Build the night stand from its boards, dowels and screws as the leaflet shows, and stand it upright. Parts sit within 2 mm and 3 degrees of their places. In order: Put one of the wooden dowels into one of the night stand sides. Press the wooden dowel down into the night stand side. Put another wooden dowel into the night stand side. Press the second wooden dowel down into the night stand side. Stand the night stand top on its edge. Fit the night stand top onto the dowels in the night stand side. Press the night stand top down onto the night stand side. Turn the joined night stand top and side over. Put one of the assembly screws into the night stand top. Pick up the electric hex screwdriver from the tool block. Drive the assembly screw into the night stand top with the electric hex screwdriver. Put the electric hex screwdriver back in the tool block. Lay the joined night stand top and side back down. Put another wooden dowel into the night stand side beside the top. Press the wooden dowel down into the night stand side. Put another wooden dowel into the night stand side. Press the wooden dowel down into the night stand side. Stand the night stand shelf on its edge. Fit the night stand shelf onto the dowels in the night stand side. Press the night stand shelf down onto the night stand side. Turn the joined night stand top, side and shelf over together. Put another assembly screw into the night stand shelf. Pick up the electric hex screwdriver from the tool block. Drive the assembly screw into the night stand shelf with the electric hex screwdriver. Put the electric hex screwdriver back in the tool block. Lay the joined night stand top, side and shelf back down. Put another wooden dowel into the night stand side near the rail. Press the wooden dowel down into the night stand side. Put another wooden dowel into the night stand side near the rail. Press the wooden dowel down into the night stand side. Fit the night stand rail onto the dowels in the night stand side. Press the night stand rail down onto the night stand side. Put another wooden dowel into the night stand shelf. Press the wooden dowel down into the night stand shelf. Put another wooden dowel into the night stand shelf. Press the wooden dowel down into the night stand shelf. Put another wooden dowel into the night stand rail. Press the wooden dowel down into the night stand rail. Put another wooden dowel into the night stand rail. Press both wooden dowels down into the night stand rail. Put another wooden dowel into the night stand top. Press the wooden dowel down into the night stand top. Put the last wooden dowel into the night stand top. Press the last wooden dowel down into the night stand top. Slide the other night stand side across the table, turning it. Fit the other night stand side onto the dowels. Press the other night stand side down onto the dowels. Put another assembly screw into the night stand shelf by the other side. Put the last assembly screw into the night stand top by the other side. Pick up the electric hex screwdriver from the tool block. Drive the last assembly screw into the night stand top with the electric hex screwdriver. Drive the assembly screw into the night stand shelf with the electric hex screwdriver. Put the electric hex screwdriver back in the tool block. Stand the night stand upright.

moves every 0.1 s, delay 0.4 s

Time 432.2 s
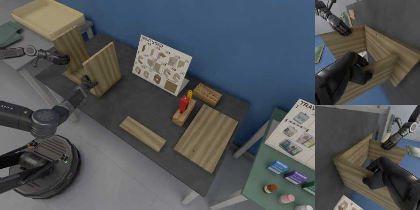C556 R393730449548553570414513549010t515534624i521560626m504558625r488556622l472555609e380665336 L330730505549554569424487564010t515466624i520440626m504442625r487445621l472445610e226679450

R497497498 L498498499 B501499499
R496497498 L496498499 B502499499
R496497498 L495498498 B503498499
R495497498 L494498498501499499500 B503498498
R494497499500499499500 L494498498 B504498498
R493497498 L493498498 B504497498
R492497498 L491498498500500500500 B505496497
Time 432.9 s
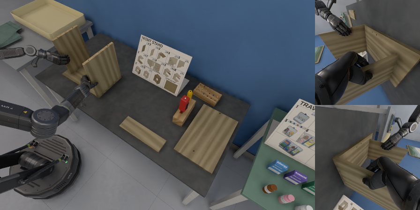C556 R393730449548553570414513549010t515534624i521560626m504558625r488556622l472555609e381665336 L330730505549554568424487564010t515467624i520440626m504442625r487445621l472445610e226679450

R491498498 L490497498500499500500 B505496497
R491497498500499500500 L490497497 B506496496
R490497498 L489498497t499474489i500516494r500503499 B507496496
R489497498 L488498496500499500500 B508495496
R488497497 L487498496 B508495496
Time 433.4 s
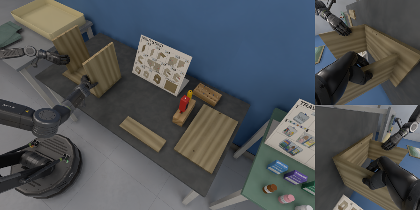C556 R393730449548553570414514549010t515534624i521560626m504558625r488556622l472555609e383664336 L330730505549553569424487564010t515467624i520440626m504442625r487445621l472445610e224680452

R488498498500499500500 L486498496500499500500 B508494495
R487498498 L485498496500499499500 B509494495
R486498497500499500500 L484498496 B509494494
R486497497500499500500 L483498496500499500500e481499503 B510493494
R485497497500498500500 L482498495500498500500i499515494r501503499e480499503 B510493494
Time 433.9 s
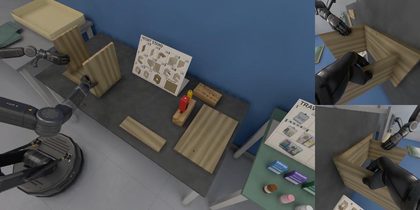C556 R393730449548553570414514549010t515534624i521560626m504558625r488556622l472555609e387663337 L330730505549554569424487564010t515467624i521440626m504442625r487445621l472445610e222680456

R484498497 L482498495 B511493494
R483498497501499499500 L481498494 B511492493
R483498498500499499500 L480498495500499500500 B512492493
R482497497500498500500 L480498494 B512492493
R483497497 L480498494501498500500 B512492493
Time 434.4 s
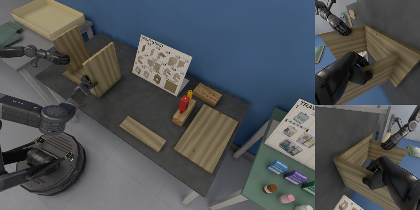C556 R393730449548553570414513549010t515534624i521560626m504558625r488556622l472555609e392661338 L330730505549554569424487564010t515467624i521440626m504442625r487445621l472445610e220681461

R481498497501498500500 L478498494 B513491492
R481497497 L478498493500498500500 B513491492
R480498497500498500500 L477498493 B514491492
R480497497 L477498493500498500500 B514491493
R480498497500498500500 L476498493 B514490492
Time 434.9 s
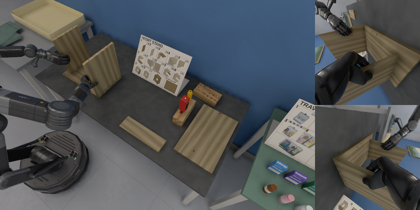C556 R393730449548553570414514549010t515534624i521560626m504558625r488556622l472555609e400656341 L331730505549554569424487564010t515467624i521441626m504443625r488445621l472445610e218682465

R480498497 L477498494500498500500 B514490492
R479498496500498499500 L476498493 B514490492
R479498496500498499500 L475498493500498499500 B515490492
R479498497 L475498493501498499500 B514490491
R478498497500498500500t500526489i499482493m501492497 L475498493501498500500 B515490491
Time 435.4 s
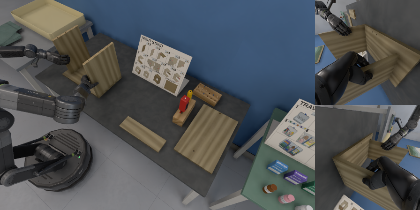C556 R394730449548553570414513549010t515534624i521560626m504558625r488556622l472555609e408652345 L331730504549554569424487564010t515467624i521441626m504443625r488445621l472445610e217684468

R478498496 L475498493500498500500 B515490491
R478498496500498500500 L475498493500498500500 B515490491
R478498496 L475498493500498500500 B515490491
R479498496501498500500 L475498493 B515490491
R478498496501498500500 L475498493501498500500 B515489491
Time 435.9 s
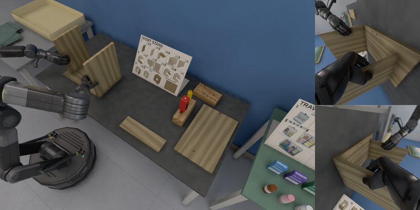C556 R394730449549553570414514549010t515534624i520560626m504558625r488556622l472555609e416651348 L331730504549553569424487564010t515467624i521441626m504443625r488445621l472445610e217684470

R479498496500498500500 L475498494 B515490492
R479498496500498500500 L475498493500498500500 B515490492
R478498497 L475498494500498500500 B515490492
R479498497500498500500 L475498494500498500500 B514490491
R479498497 L476498494501498500500 B514490492
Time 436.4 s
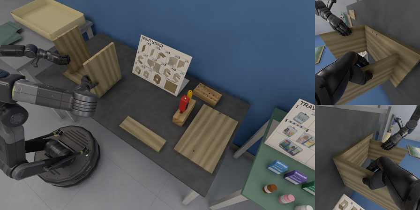C556 R394730448548553570414514549010t515534624i520560626m505558625r488556622l472555609e424652351 L331730504549554569424487564010t515467624i521441626m504443625r488445621l472445610e217682473

R480498497500498500500 L476498494501498500500 B514490492
R479498496 L476498494 B514490492
R480498497501498500500 L477498494500498500500 B514491492
R480498497 L477498494 B514491492
R481498497500498500500 L478498494500498500500 B513491492
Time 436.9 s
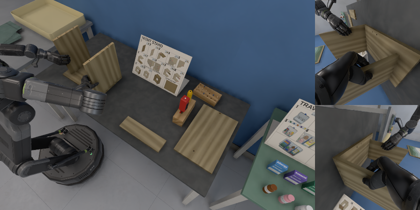C556 R394730448548553570414514549010t515534624i520560626m505558625r488556622l472555609e431653355 L331730504549554569424487564010t515467624i521440626m504442625r488445621l472445610e217679474

R482498497 L479498495 B512491492
R482498497500499500500 L480498494500498500500 B513492493
R482498496501499500500 L480498494501498500500 B513492493
R483498497501498500500 L480498495 B512492493
R483498498500498500500 L481498496501499500500 B511492493
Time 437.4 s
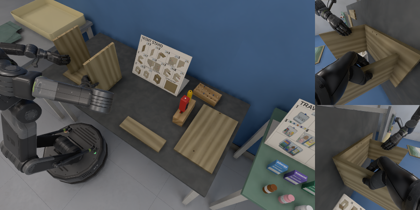C556 R394730448548553570414514549010t515534624i520560626m505559625r488556622l472555609e438656358 L331730504549554568424487564010t515467624i521440626m504442625r488445621l472445610e218674476

R484498497 L482498495500498500500 B511493494
R485498497500499500500 L483498495 B510493494
R486498497 L484498496 B510493494
R486498497501499500500 L484498496501499500500 B510493495
R487498497500499500500 L486498496 B509494495
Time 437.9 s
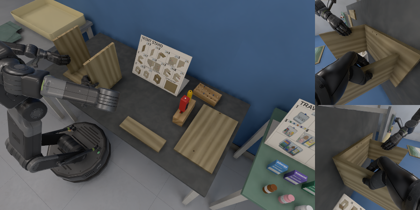C556 R394730448548553570414514549010t515534624i520560626m505558625r488556622l472555609e444659361 L332730504549554569424487564010t515466624i521440626m504442625r488445621l472445610e220670476

R488498498500499500500 L487498496500498500500m500508496r501504498 B508494495
R489498498500499500500 L487498496 B508495495
R489498497 L488498496 B508495496
R490498498501499500500 L489498497 B507495496
R491498498 L490498497501499500500 B506495496
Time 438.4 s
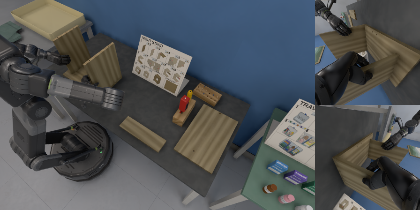C556 R394730448549553570414514549010t515534624i520560626m505558625r488556622l472555609e448662364 L332730504549554569424487564010t515466624i521440626m504442625r488445622l472445610e222666476

R492498498500499500500 L491498497 B505496497
R493498498 L493498497 B505497497
R494498498 L493498498500499500500 B505497497
R494498498 L494498498 B504498498
R496498498501499500500 L496498498 B503498498
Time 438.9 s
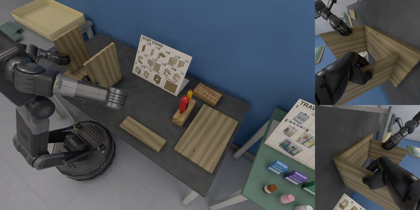C556 R395730448549553570414514550010t515534624i520561626m505559625r488556622l472555609e451664366 L332730504549554568424488564010t515466624i521440626m504442625r488444621l472445610e224662475

R496498498 L496498499 B502498499
L497498499 B502499499
R498498498 B501499499
L499498499
hold
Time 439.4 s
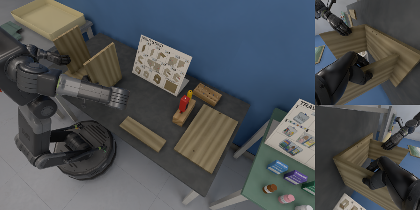C556 R395730448549553569414514550010t515534624i520560626m505558625r488556622l472555609e453665368 L332730504549554569424488564010t515466624i521440626m504442625r488444621l472445610e225661475

hold
R502496501 L502496501
R504491504499500501500 L504492504499500501500
R507483509498500501500e508481511 L507485508498500502500
R510476514498500502500t499525490i500482493m500491496e511470519 L511480513497500502500
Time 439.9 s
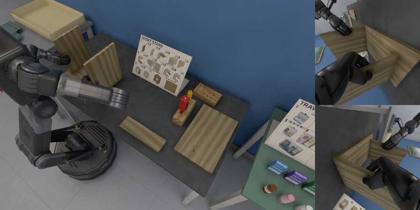C556 R395730448549552570414514549010t515534624i520561626m505558625r488556622l472555609e453666368 L332730504549554569424488564010t515466624i521440626m504442625r488444621l472445610e225660474

R515469520497500503500e513457525 L515475519496500502500
R518465524496500503500e512446530 L518472524496500503500
R518464526496500503500e508436536 L518471525496500503500e516474532
R517467526496500503500e500425545 L517473526496500503500e514483523
R519470527496500503500e491418548 L517476527496500503500e513495516
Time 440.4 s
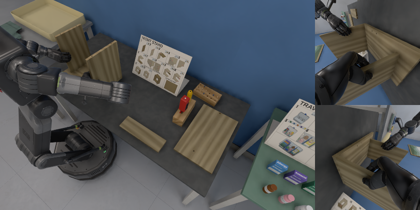C556 R397725451548556568414514549010t516534624i520560626m504558625r488556622l472555609e455660371 L334726507548557567425488565010t515466624i522440626m504442625r488444621l472445610e227657480

R521471530495500503500t497527489i500484494e483421542 L519478528496500503500e515505514
R524473532495501503500e480434531 L520480530496500503500e516513513
R526475534495501503500e481449521 L522482532496500503500e520519514
R527479536495501503500e482463516 L523485533496500503500
R527482537495500503500e485473513 L523487534495500503500
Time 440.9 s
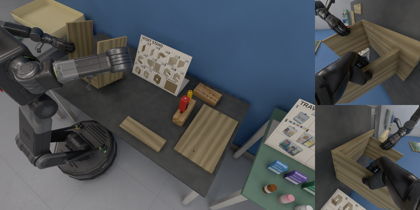C556 R406711464544563564413512547010t516534624i521560626m504558625r488555622l472555609e458629389 L343715519545565562425489565010t515466624i522440626m504442625r488444621l472445610e234648493

R527485538496500503500e488484513 L523491534495500503500
R527489538496500503500e492494512 L523494534496500504500
R527492538496500503500e496506512 L523497534496499504500
R526496538495500502500 L522500533496499504500
R526499537495500502500 L522503532495500503500
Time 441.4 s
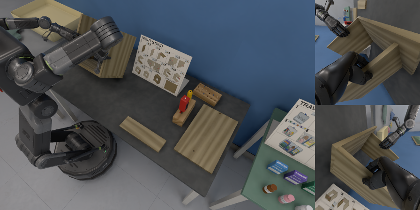C556 R417701481540571558412511547010t516533625i523560626m504557625r488555622l472555609e449605400 L353708534541572556426491567010t515466624i521440626m504442625r488444621l472445610e244657499

R525502537496500503500e504537513 L521506532496500503500
R525505537496500503500e505547512 L521509531496499504500
R525508536496500503500e501552515 L520512531496499504500
R524511535496500503500e493554520 L520515530495500504500
R524514534496500503500e484551526 L519517529496500504500t500475490r500504498
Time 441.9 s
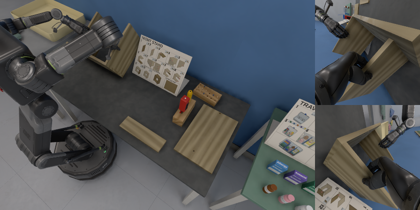C556 R431700500536578551412511546010t516533625i523559626m504557625r488554621l472555609e447608406 L365709551537579549427492568010t515466624i521440626m504442625r488444621l472445610e263666506

R519514528496500502500 L515515523497500504500
R514509520498500501500 L510510516498499502500
R509501513500500500500 L507503510499499501500
R507502507500500500500e484520515 L505504505
R505503505t499528488m500493496r500498499e487518512 L504504504500500501500
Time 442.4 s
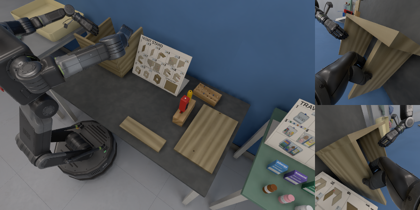C556 R443707517531585544411509545010t515533625i523560626m504557625r488554621l472555609e446632414 L375717566532585542427493568011t515466624i521440626m504442625r488444621l472445610e286668511

R504503503500500500500e492510508
hold
R501503500 L500504499
hold
hold
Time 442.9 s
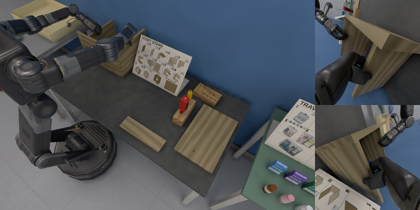C556 R446709522529586542411508545010t515533625i523560626m504557625r488555621l472555609e438642422 L378718570531586541427494568010t515467624i522440626m504442625r488445621l472445610e299666512

Lt501474490r500502499
hold
Rt500527488m500493497
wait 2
R502505500t500521492i498487495m501495498 L501506500t500480493i499511496m500506498
Rt500507498i499496498m500498499r500499500 Lt500493498i500504499m500502499r500501500
Rt500499500i500501500m500501500r500501500 Lt500501500i500499500m500499500r500499500l500499500
R501504500t500499500i500501500m500501500r500502500l500502500 Lt500501500i500499500r500498500l500498500
Rt500498500i500502500m500502500r500502500l500503500 Lt500501500i500498500m500498500r500498500l500497500
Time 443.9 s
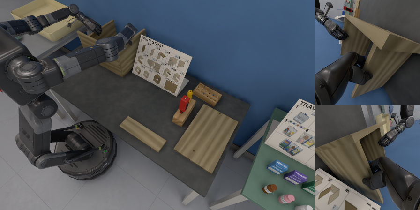C556 R447709523530586542411508545010t515533624i523560626m503557625r487555621l472555609e438643423 L378718570531586541427494568010t515467624i521440626m504442625r487444621l472445610e299666512

Rt500498500i500502500m500502500r500503500l500504500 Lt500502500i500498500m500498500r500497500l500497500
Rt500495500i500505500m500506500r500507500l500507500 Lt500505500i500495500m500494500r500493500l500493500
Rt500491500i499509500m500511500r500511500l500513500 Lt500510500i500491500m500489501r500488500l500486500
Rt500493500r500512500l500511501 Lt500507500r500489501l500489500
Ri499504500l500510500 Lm500494500l501491500
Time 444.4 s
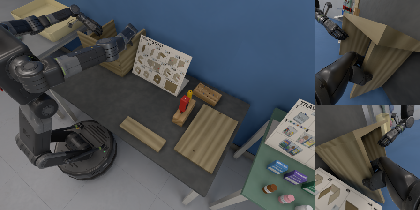C556 R447711524530586542411509545016t515530624i523563626m503560625r487557622l472557609e437643423 L379721571530586541427494568015t515469624i522438626m504440625r487442621l472443610e300666512

Ri499501500m501502501 Ll501495499
Lr500499500
hold
hold
hold
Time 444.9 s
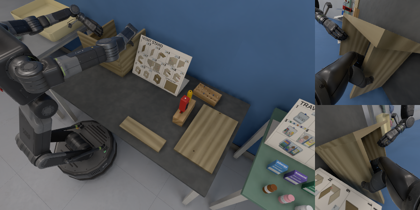C556 R447710523530586542411509545034t515522624i522571626m503571625r487571621l472572609e437643423 L378720571530586541427493568034t515478624i522429626m504429625r487429622l472428610e300667512

hold
hold
R501499497 L500498498
L501498497
R501499497
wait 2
R497491494 L499495497
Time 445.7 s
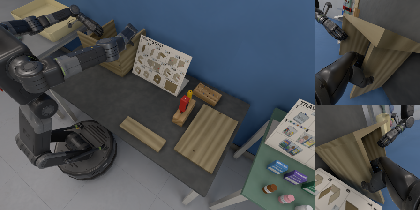C556 R447710523530586542411509545034t515522624i521571626m504571626r487572621l472574609e438643423 L379720571530586541427493568034t514478624i522429626m504429625r487429622l473426609e300667512

R495482490 L498491495
R494470483500501500500 L495486492
R496465476500502501500e523469476 L494483490
R509465468499507504500e524467468 L494482490
R524471462499512507500 L494481490
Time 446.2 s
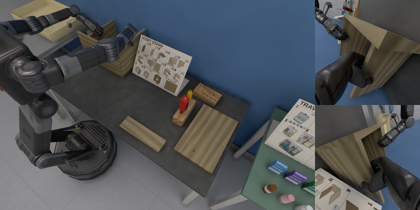C556 R447709522530586542411509545034t515522624i521571626m504571626r487572621l472574609e438643422 L379720570530586541427493568034t514478624i522429626m504429625r487429622l473426609e299667512

R536478459499516508500 L495481489
R539484457499517509500 L497481486
R540487457498518508500e516487460 L499481483
R540492456498518508500e513488463 L500481481
R540497457498519508500e510491463 L501482479
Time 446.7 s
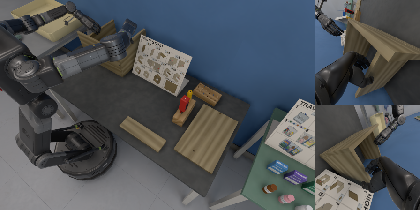C556 R451694509530587538416504555034t515522624i521572626m504571626r487572621l472574609e450628408 L376712567530586541427493568034t514478624i522429626m504429625r487429622l473426609e292666512

R542500457498519508500e509497466 L502481479
R541505458498519508500e507500469 L503482479
R542508458498519508500e506505470 L503482480
R540511459498519507500e505510470 L502482480
R539513458497519506500 L502482479
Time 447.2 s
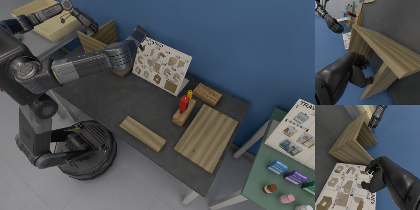C556 R470691488527592527437496577034t515522624i521572626m504571626r487572621l472574609e458623388 L376703558530586541427493568034t514478624i522429626m504429625r487429622l473426609e284665512

R537515458497519506500 L501483482
R535515459498518506500 L501486484
R528514464498516505500 L501488486
R523511469499513504500e500502486 L501489487e499499501
R516508477499510503500e500501490 L500491490e498494503
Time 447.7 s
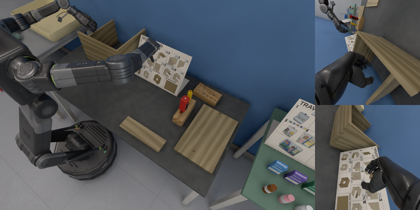C556 R489696467523596516465493593034t515522624i521572626m504571626r487572621l472574609e460625372 L377695549530586541427493568034t514478624i522429626m504429625r487429622l473426609e280663512

R510505483499507502500e500503492 L499493493e498495502
R504502492
L499498498
hold
hold
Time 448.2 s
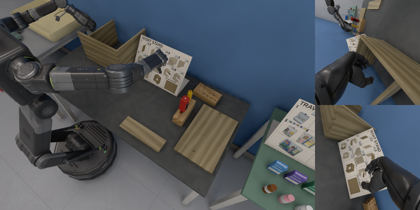C556 R501702452518598509488493599034t515522624i521572626m504571626r487572621l472574609e461628363 L378690543530586541427493568034t514478624i522429626m504429625r487429622l473426609e278661513

R499499499
hold
hold
R498499500 L498499500
hold
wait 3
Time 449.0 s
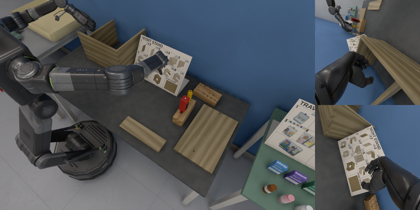C556 R502703450518598508490494599034t515522624i521572626m504571626r487572621l472574609e460628362 L378690542530586541427493568034t514478624i522429626m504429625r487429622l473426609e278661513

Rt500497501i500505501m500502500r500499500
Rt500486502i501516502m500511501r501489495l502494499
Rt500475500i502525500m501523501r502471475l505478490
Rt501472498i502524498m502529500r502470455l507467472
Rt501479497i502518497m502524499r502484458l505473459
Rm501513498r501496475l502488466
Rl500499480
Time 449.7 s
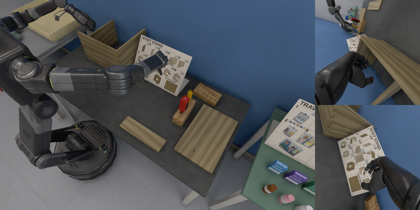C556 R502703451518598508490494599044t514517626i521578627m504575626r488568620l472573609e461628362 L377690542530586541427493568034t514478624i522429626m504429625r487429622l473426609e278661513

Rr500500498
Rr500501496l500501496
Rr500501496 B502495501
Rr500500498 B504488503
Rr500500499 B507479506
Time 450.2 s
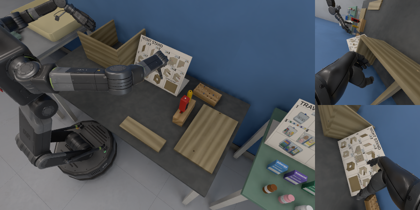C556 R502703451518598508490494599096t515488623i524606624m506606625r490539571l479538563e461628362 L377690542530586541427493568034t514478624i522429626m504429625r487429622l473426609e278661513

B510470508
B514461509
B516454511
B518449513
B520444514
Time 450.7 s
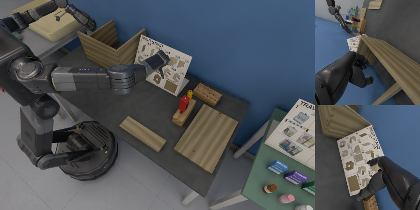C556 R505703451518598508489494599096t515488623i524606624m506606625r490540567l479539560e465629362 L380690542530586541426494567034t514478624i522429626m504429625r487429622l473426609e281661511

B521440515
B522438516
B522437516
B522438515
B522438515
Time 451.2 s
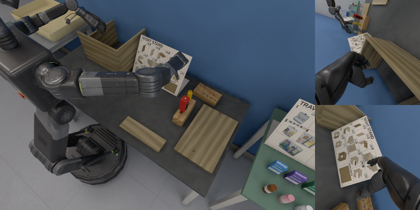C556 R528703449517598509485494599096t515488623i524606624m506606625r490540567l479539560e491629359 L399690534528586542424493564034t514478624i522429626m504429625r487429622l473426609e301661500

B521442515
B519446514
B518450513
B515457511
B512465509
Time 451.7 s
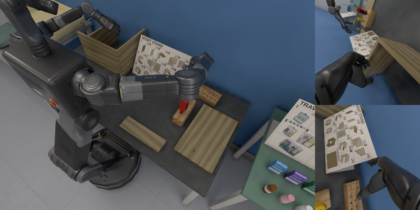C556 R559703448516598510479494598096t515488623i524606624m506606625r490540567l479539560e527628356 L425690526525586544420493560034t514478624i522429626m504429625r487429622l473426609e329661486

B509473506
B507481504
B504490502
hold
hold
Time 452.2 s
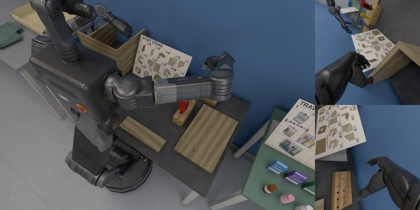C556 R581704449516598511475494596096t515488623i524606624m506606625r490540567l479539560e553628356 L444690521523586545418493556034t514478624i522429626m504429625r487429622l473426609e349661477

hold
hold
hold
R500511502500504502500t500503501i500497501m500496500 L500499499
R498524506499509503500t500509501i500492501m500491500 L499499499
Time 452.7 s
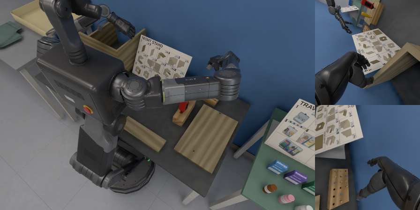C556 R585703450516598511474494596096t515488623i524606624m506606625r490540567l479539560e559628356 L448690521523586545417493556034t514478624i522429626m504429625r487429622l473426609e354661475

R497540510498514505500t500512501i500489501m500488500
R497549513497517506500t500511500i500488500m500488500
R497556514497520507500t499512500i500490500m500488500 L499500499
R497557514497520507500t499513500i500489500m500488500
R497553512498519507500t500514500i500489500m500488500 L499499498500499499500
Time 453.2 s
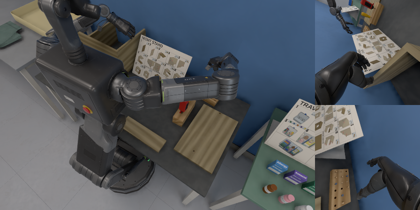C556 R585708451514599510479494598095t515491624i524602626m506602625r490540567l479539560e558630358 L448690520523586545417493556034t514478624i522429626m504429625r487429622l473426609e354661476

R498547510498517506500t500512500i500489500m500488500 L499499498
R498535508499513504500t500510500i500488500m500488500 L499499498
R498522505499508502500t500509500i500488500m500488500
R499510502500504501500t500509500i500489500m500490500
Rt500508500m500495500
